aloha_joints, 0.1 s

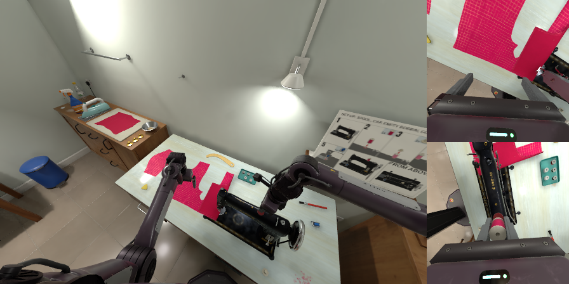R joints 62 54 -80 113 -74 -19 83, 414 -174 1046, 8 13 -99, 86 -50 0, 27. L joints 14 0 -3 82 4 -96 -2, 524 212 965, 0 0 -100, 0 -100 0, 110. Torso joints 945. Base. Camera 139 8 1661, 73 8 -68, 11 -99 0
[0.237, -0.003, -0.046, 1.436, 0.076, -1.672, -0.030, 1.00, 1.086, 0.944, -1.401, 1.967, -1.295, -0.337, 1.452, 0.25, 0.945, 0.000, 0.000, 0.000]

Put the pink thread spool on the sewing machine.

[0.237, -0.003, -0.046, 1.436, 0.076, -1.672, -0.030, 1.00, 1.064, 0.940, -1.411, 1.944, -1.265, -0.353, 1.424, 0.00, 0.945, 0.000, 0.000, 0.000]
